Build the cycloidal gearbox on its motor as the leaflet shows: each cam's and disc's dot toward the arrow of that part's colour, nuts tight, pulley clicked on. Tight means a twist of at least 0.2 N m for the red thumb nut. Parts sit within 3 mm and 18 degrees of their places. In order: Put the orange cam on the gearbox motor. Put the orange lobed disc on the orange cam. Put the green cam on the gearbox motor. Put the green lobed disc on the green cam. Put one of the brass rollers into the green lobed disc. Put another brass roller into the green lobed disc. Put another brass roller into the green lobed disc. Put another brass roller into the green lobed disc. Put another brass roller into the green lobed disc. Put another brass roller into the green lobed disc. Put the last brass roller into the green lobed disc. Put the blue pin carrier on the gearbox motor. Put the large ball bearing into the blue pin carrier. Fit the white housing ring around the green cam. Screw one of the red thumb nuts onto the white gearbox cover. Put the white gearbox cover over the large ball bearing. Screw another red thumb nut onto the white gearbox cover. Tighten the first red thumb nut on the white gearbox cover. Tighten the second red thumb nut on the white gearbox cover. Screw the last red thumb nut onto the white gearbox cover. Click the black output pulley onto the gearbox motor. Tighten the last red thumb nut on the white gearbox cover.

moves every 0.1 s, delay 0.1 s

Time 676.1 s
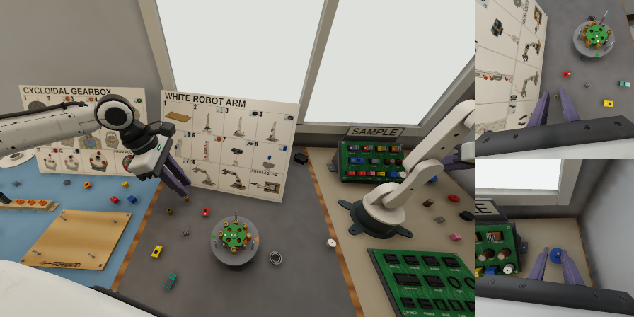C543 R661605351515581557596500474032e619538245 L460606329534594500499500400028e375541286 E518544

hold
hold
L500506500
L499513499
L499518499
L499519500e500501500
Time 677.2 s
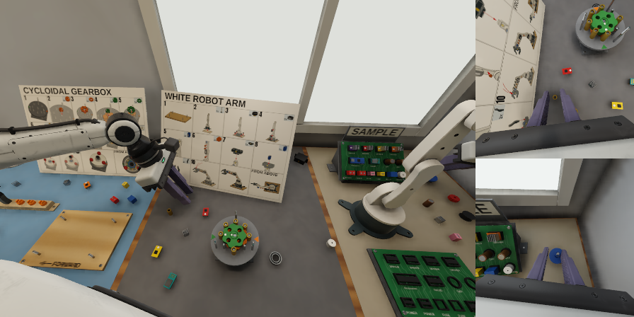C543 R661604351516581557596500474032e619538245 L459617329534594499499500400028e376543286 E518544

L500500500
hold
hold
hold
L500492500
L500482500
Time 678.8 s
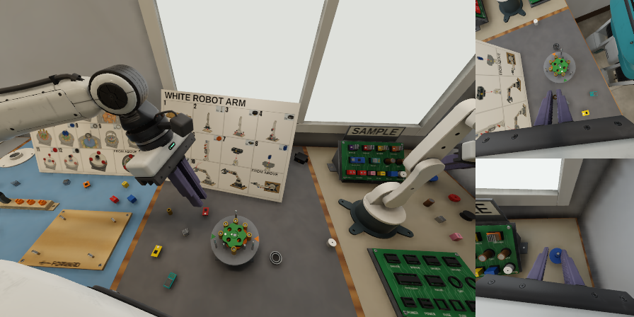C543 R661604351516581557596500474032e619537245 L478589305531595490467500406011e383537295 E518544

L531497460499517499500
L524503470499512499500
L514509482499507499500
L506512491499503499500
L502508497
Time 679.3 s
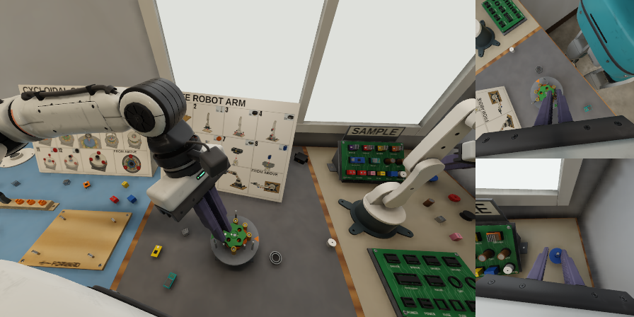C543 R661604351516581557596500474032e619537245 L491590288528594482446500416011e398538308 E518544

hold
hold
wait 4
L501507501499500501500
L502514501499500503500
L501517500499500503500
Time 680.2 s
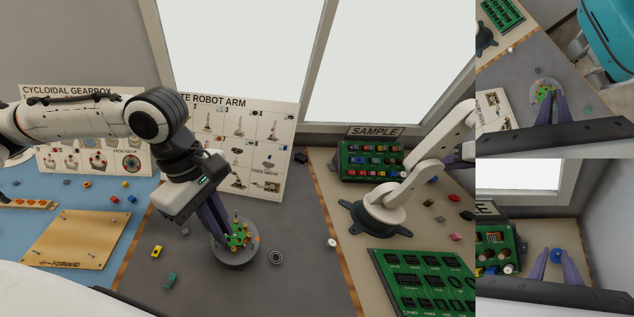C543 R661604351516581557596500474032e619537245 L491592288528594481446499416011e398540308 E518544

L501517500
L500515500
L500511500500500500500
L499510500
L500510500
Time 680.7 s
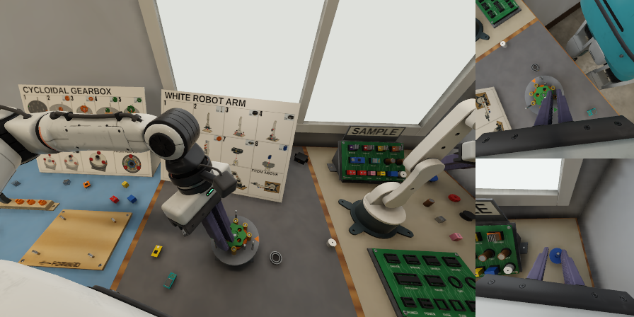C543 R661604351516581557596500474032e619537245 L492601288525595480446497416011e400543308 E518544

L500506500
hold
hold
hold
L500500500502500497500
L500500500505500494510
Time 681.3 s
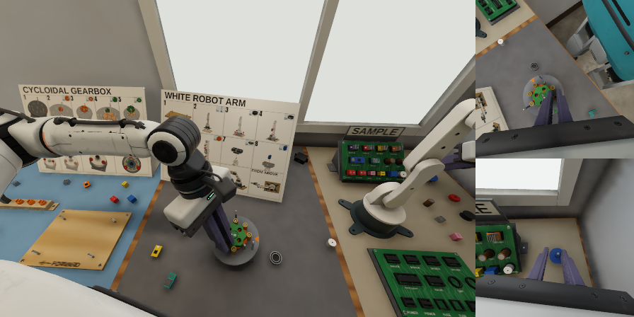C543 R661604351516581557596500474032e619537245 L492603288525595480446496416011e400545308 E518544

L501499500504500495507
hold
L501500501
hold
hold
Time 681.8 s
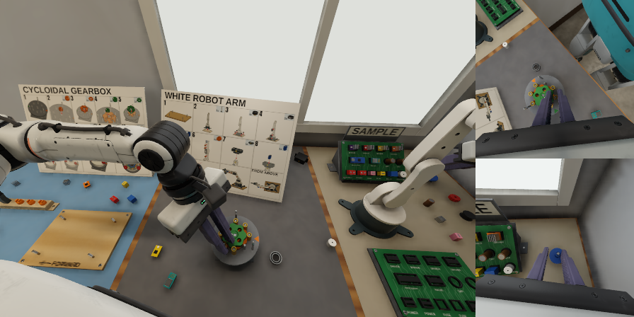C543 R661604351516581557596500474032e619537245 L492603288531594484446504416018e396545306 E518544

hold
hold
L500493500
L499484500
L497476501500501500500e498485500
L494473504501503501510
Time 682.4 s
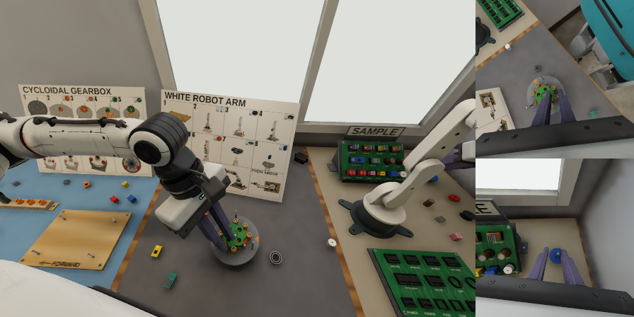C543 R661604351516581557596500474032e619537245 L491599288531594484446504416018e396544306 E518544

L486480510503507502500
L476490516506511503500
L464500524508516505500
L454506530510521507500
L448509534510524509500
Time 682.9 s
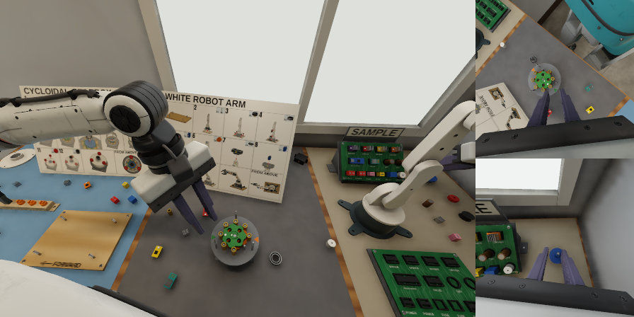C543 R661605351515581557596500474032e619538245 L478593297522597489429508430028e390538302 E518544

L446510536510525510500
L449511533508524510500
L454512529507521509500
L466518522505516507500
L478523515503510505500
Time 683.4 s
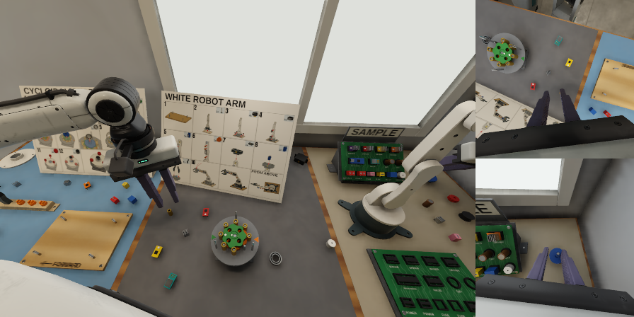C543 R661605351515581557596500474032e619538245 L451599314504600498405503467028e379538291 E518544

L488523508502505503500
L495518503501502502500
L499510501
L501503500
hold
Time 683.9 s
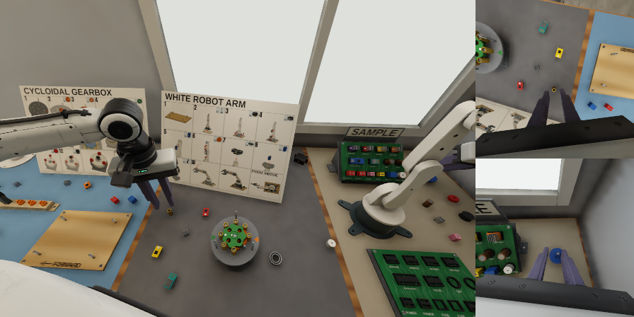C543 R661605351516581557596500474032e619538245 L447608317500600500403500475028e377541289 E518544

hold
hold
L501506501
L501512501
L501517501
L501520500
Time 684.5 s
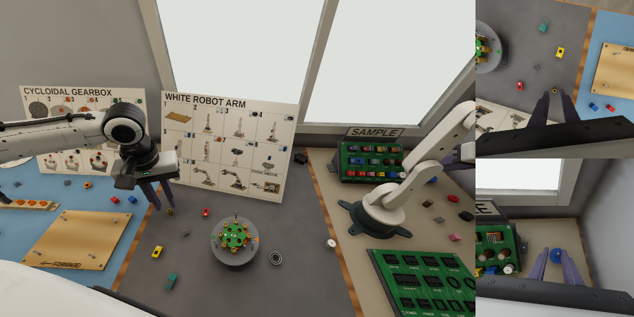C543 R661605351516581557596500474032e619538245 L447611317500600500403500474028e378541289 E518544

L500517500
L500511500500500500472
L500505500
L500502500
hold
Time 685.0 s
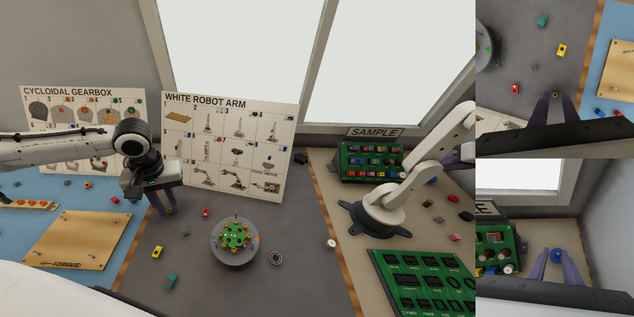C543 R661605351516581557596500474032e619538245 L447618317500600500403500474028e378544290 E518544

hold
hold
hold
hold
L500492500
L500483500
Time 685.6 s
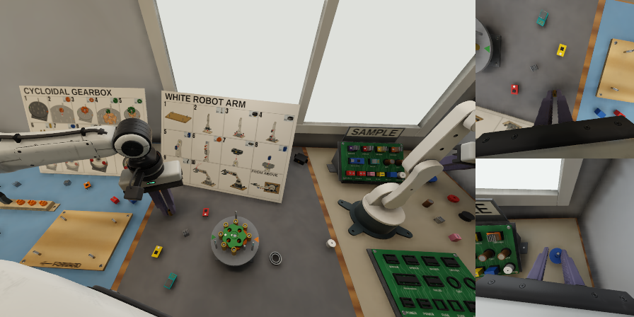C543 R661605351516581557596500474032e619538245 L447618317500600500403500474011e378544290 E518544

L501471499500501500500e498490500
L503461499500502500500e499486502
L508456496500506500500
L514457492499511499500
L522467487498518499500
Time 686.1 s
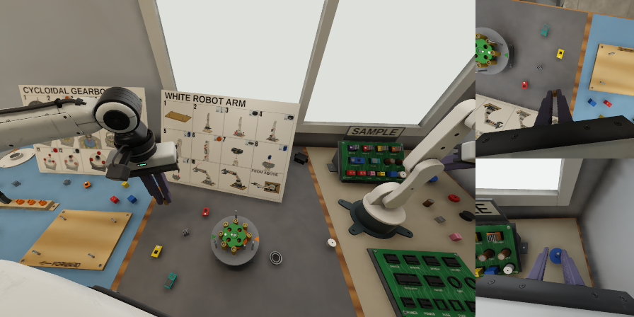C543 R661604351516581557596500474032e619537245 L449600317500600500402500479011e378538291 E518544

L531478483498524499500
L541485478499529499500
L549487474499534499500
L554490473499537499500
L556493472500537499500e558494533
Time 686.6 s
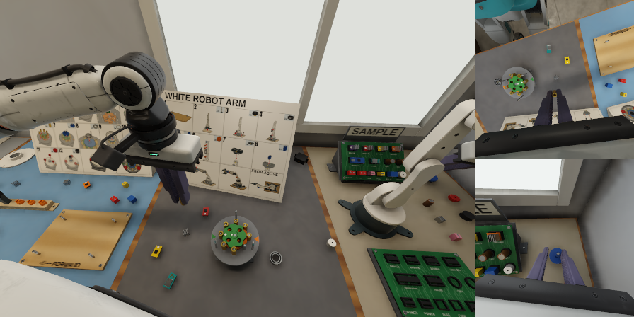C543 R661604351516581557596500474032e619537245 L468587306501600498404502527011e394535305 E518544

L555497472501536498500e560492526
L551501473501535499500e560497520
L542507476501531500500
L532513481501524500500
L520515488501515499500
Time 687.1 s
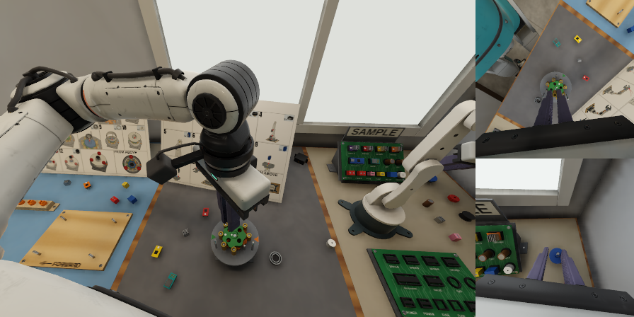C543 R661605351516581557596500474032e619538245 L496587291499600499442500581011e427533318 E518544

L510514495501507499500
L503509498
hold
hold
hold
